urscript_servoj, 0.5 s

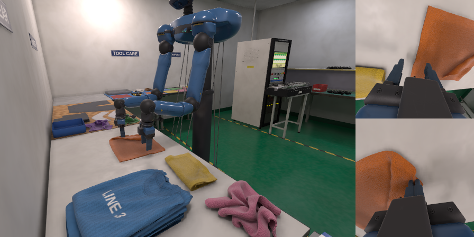R joints -12 12 80 2 -92 28, 501 -119 796, 1 3 -100, -28 -96 -4, 5. L joints 10 8 96 12 -106 -9, 477 241 859, 0 -21 -98, -3 -98 21, 56. Torso joints 727. Base. Camera 819 1080 1278, -52 -80 -29, -84 55 -1
servoj([-0.2083, 0.2061, 1.4048, 0.0329, -1.5975, 0.4912]) # right
rq_move(241) # right
servoj([0.1801, 0.1386, 1.6757, 0.2172, -1.8484, -0.1505]) # left
rq_move(102) # left
set_torso([0.727])
set_base([0.000, 0.000, 0.0000])

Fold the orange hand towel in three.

servoj([-0.2224, 0.2108, 1.4668, 0.0184, -1.6699, 0.5312]) # right
rq_move(238) # right
servoj([0.1808, 0.1380, 1.6771, 0.2175, -1.8489, -0.1510]) # left
set_base([0.000, 0.000, -0.0002])
